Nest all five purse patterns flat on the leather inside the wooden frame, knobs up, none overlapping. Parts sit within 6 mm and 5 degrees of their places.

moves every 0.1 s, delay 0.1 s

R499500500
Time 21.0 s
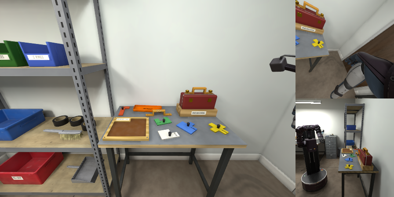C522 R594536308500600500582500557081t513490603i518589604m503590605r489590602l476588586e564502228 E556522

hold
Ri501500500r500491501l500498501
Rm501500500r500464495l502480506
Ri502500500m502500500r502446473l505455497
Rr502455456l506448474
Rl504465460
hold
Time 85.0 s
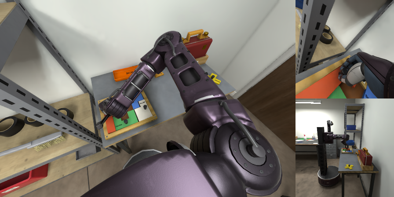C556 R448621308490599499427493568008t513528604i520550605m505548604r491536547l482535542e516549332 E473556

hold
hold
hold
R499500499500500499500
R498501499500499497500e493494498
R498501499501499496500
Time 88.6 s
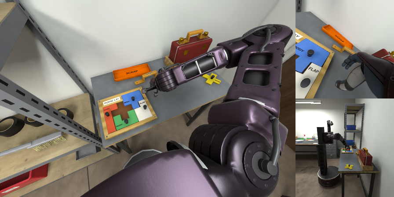C556 R512607337499600500486500599042t513512604i520566605m505567605r492534555l482533550e580541316 E473556

R553500522500517499500e544528461
R554500523500517499500
R555500523500518499500
R554499523501517499500
R554499523501517499500
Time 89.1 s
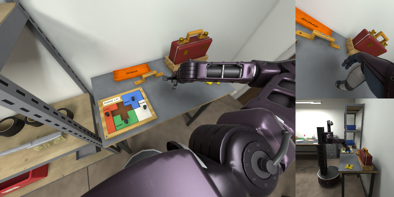C556 R536607347499600499513501599042t513512604i520566605m505567605r492534555l482533550e595551301 E473556

R554499523500517499500
R554500523500517500500e510503482
R553500523500517500500e507500486
R553500523501517499500e504501491
R553499524501518499500
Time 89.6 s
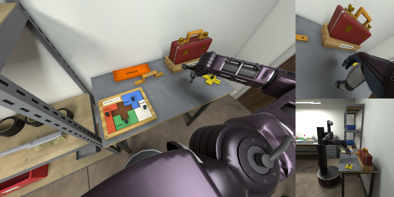C556 R564607359499600499541501591042t513512604i520566605m505567605r492534555l482533550e602554289 E473556

R554499524501518499500
R554499523500517499500
R553501523500517499500
R552503523500517499500
R549507522501516499500
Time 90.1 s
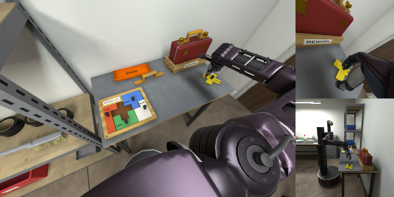C556 R594608372499600499569501573042t513512604i520566605m505567605r492534555l482533550e601553291 E473556

R541513519501513499500
R529519513501509499500
R515518508501505499500
R504514503
R499508500
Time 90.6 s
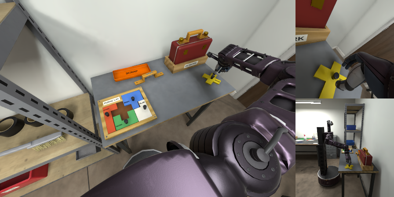C556 R607615378500600500578500562042t513512604i520566605m505567605r492534555l482533550e598552297 E473556

R499503499500500500500
hold
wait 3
R498499500
hold
R498499500
